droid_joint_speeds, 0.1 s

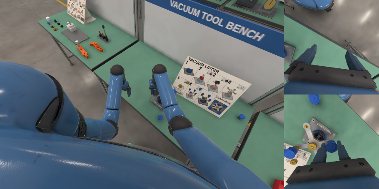R joints -36 38 60 1 -99 10, 545 121 131, 0 1 -100, -44 90 1, 36. L joints 18 9 104 0 -113 -18, 460 336 121, 0 0 -100, 0 100 0, 94. Torso joints 741. Base. Camera 93 27 851, 47 20 -86, 39 -92 0

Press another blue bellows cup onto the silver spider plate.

[0.00, -0.01, 0.03, 0.00, -0.01, 0.00, 1.00, 0.00, -0.01, 0.02, 0.00, 0.00, 0.00, 0.00, 0.000, 0.000, 0.000, 0.00]
